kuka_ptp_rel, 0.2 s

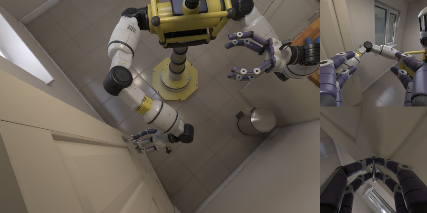R joints 112 13 -127 80 -98 115 -73, 789 -411 997, 3 -88 -47, 58 -37 72, 10, tips 29 -16 233, 29 19 234, -29 17 234, -29 -17 233. L joints 66 34 -15 116 -56 69 -104, 482 112 1436, -12 -99 -7, -99 13 -4, 139, tips 29 87 235, 29 -78 235, -29 -78 235, -29 78 235. Torso joints 560. Camera 870 -263 2232, -24 2 -97, 12 99 -1

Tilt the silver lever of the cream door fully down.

R: PTP_REL {A1 1.47, A2 -3.36, A3 -0.37, A4 -1.08, A5 4.71, A6 -0.69, A7 8.13}
R: GRIP(0.0)
L: PTP_REL {A1 0.07, A2 0.01, A3 0.03, A4 -0.06, A5 0.04, A6 0.03, A7 0.02}
L: GRIP(127.8)
L: SET_thumb({thumb_x 0.0, thumb_y -5.4, thumb_z 0.0})
L: SET_index({index_x 0.0, index_y 0.7, index_z 0.0})
L: SET_middle({middle_x 0.0, middle_y 0.7, middle_z 0.0})
L: SET_ring({ring_x 0.0, ring_y -0.7, ring_z 0.0})
SET_torso({t1 -0.9})
